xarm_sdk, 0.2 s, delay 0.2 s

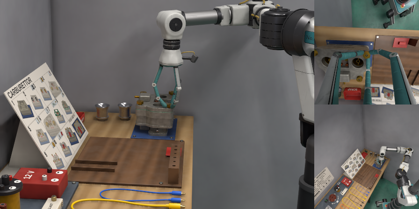R 176 -573 120, 0 0 -100, 88 48 0, 19, tips 0 -16 199, 14 7 199, -10 12 199. Base. Camera 1109 966 644, -48 -83 -28, -87 49 2
arm.set_servo_cartesian([175.7, -572.6, 119.8, -180.0, 0.3, 118.6])
arm.set_gripper_position(91)
arm.move_thumb(0.0, -15.9, 199.0)
arm.move_index(14.4, 6.9, 199.0)
arm.move_middle(-9.7, 12.1, 199.0)
base.move(0.0, 0.0, 0.0)

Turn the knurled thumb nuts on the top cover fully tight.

arm.set_servo_cartesian([174.6, -573.1, 130.0, -180.0, 0.3, 118.3])
arm.set_gripper_position(96)
arm.move_thumb(0.0, -17.5, 198.9)
arm.move_index(15.4, 7.4, 199.0)
arm.move_middle(-11.2, 12.1, 199.0)
